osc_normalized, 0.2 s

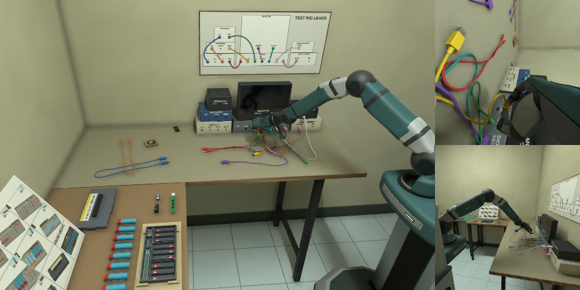R 483 -620 897, -10 -72 -69, 97 -21 8, 4, tips 18 33 107, 19 58 108, 6 45 63. Base. Camera 862 762 1633, -11 -85 -51, -99 11 2

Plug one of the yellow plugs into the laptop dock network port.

[0.116, -0.166, -0.065, 0.013, -0.007, -0.011, 1.00, 0.000, 0.000, 0.000, 0.000, 0.000, 0.000, 0.000, 0.000, 0.000, 0.000, 0.000, 0.000]
